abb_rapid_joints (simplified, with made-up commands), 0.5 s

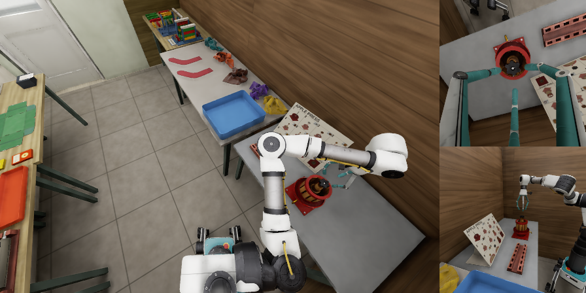R joints 111 -4 74 114 68 98 87, 364 -571 315, 0 -1 -100, 94 -35 0, 64, tips 0 -37 199, 39 15 199, -27 23 199. Torso joints 296. Base. Camera 115 -9 1051, 52 -1 -85, -3 -100 0
MoveAbsJ [111.2,-4.0,74.3,113.8,68.3,97.7,87.1], v10, fine, tool0;
g_MoveTo 63.8;
Set_thumb [0.0,-37.4,199.1];
Set_index [39.1,15.0,199.2];
Set_middle [-27.4,22.8,198.6];
Set_torso [296.3];
Set_base [0.0,0.0,0.0];

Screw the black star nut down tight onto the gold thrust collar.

MoveAbsJ [112.9,-3.5,72.3,111.6,66.2,99.6,87.6], v50, fine, tool0;
g_MoveTo 63.2;
Set_thumb [0.0,-37.3,199.6];
Set_index [33.8,18.4,199.2];
Set_middle [-32.9,19.6,199.9];
Set_base [0.0,-0.4,0.0];
